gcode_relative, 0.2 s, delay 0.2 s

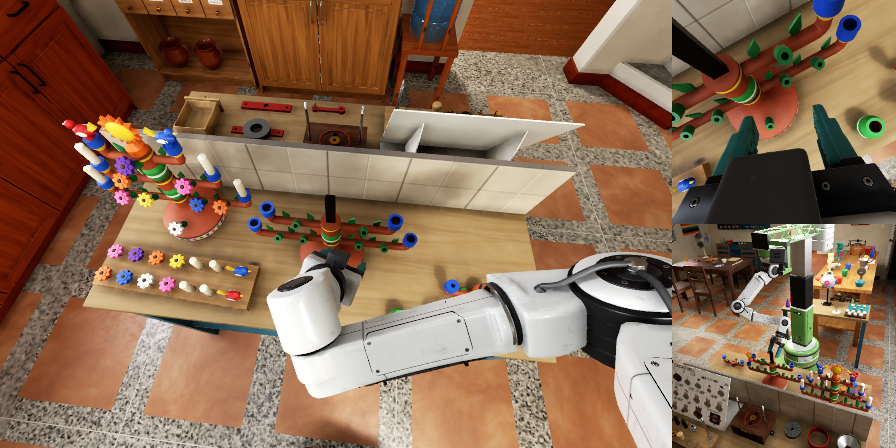R 682 267 187, 60 -4 -80, -8 -100 -1, 62. Base. Head 20 63. Camera 502 217 721, 43 16 -89, 35 -94 0

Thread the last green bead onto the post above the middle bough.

G91 G1 X-9.7 Y-27.6 Z-23.6 A0.3 B0.6 C-7.9 S62.4
